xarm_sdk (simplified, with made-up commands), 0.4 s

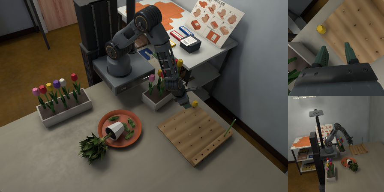R 482 186 141, 27 46 -85, 86 -52 0, 47. Base. Camera 895 -476 1058, -49 41 -77, 59 81 5
arm.set_servo_cartesian([481.8, 186.2, 141.2, -179.9, -32.2, 58.7])
arm.set_gripper_position(427)
base.move(0.0, 0.0, 0.0)

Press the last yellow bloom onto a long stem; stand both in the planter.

arm.set_servo_cartesian([481.3, 277.4, 108.8, -179.9, -33.8, 70.9])
